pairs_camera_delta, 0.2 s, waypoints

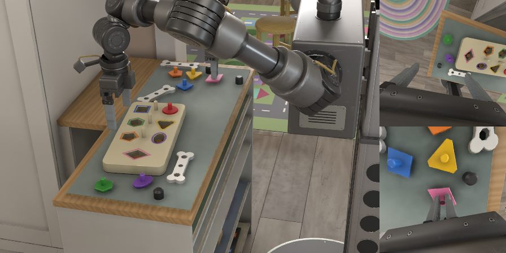R 88 -189 2258, 4 86 51, 20 -50 84, 13. L -176 -34 1581, 4 86 51, 22 -50 84, 110. Base. Camera 1024, -4 -86 -51

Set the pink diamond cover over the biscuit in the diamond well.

R: position x=-5 y=-20 z=-15 rotation rx=+0.1 ry=+3.5 rz=+2.0 grip=-6 | L: position x=+0 y=+0 z=+0 | base forward=+0 left=+0 turn_left=+0.0
